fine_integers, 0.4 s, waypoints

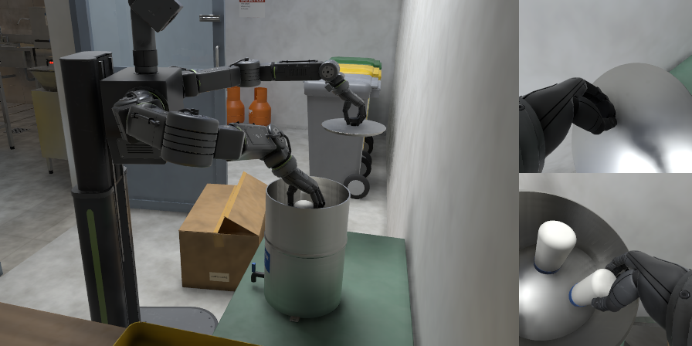R 477 -230 291, -1 0 -100, 99 -11 -1, 43, tips 11 12 104, 18 69 105, 3 67 105, -11 62 102, -23 63 91. L 704 287 388, 0 0 -100, -97 26 0, 18, tips 13 -24 104, 18 -55 105, 4 -53 105, -10 -48 102, -23 -50 92. Base. Camera 347 -1241 772, 2 94 -35, 100 -1 1
47687,-23014,29070,-23359,-20838,129,4348,1125,1187,10438,1750,6861,10530,298,6729,10500,-1064,6168,10205,-2301,6334,9147,70426,28661,38827,19104,-24938,75,1777,1274,-2369,10401,1850,-5498,10518,383,-5313,10501,-1042,-4822,10230,-2333,-4954,9176,0,0,0

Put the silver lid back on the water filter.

47804,-22954,28986,-30596,-7131,105,2949,1725,3487,9978,1677,5494,10327,360,6045,10388,-1064,6132,10205,-2301,6318,9147,70470,28689,38860,19045,-24972,-10,272,1474,-4005,9900,1731,-4283,10128,381,-5057,10430,-1045,-4909,10234,-2327,-5113,9179,-3,-5,-4
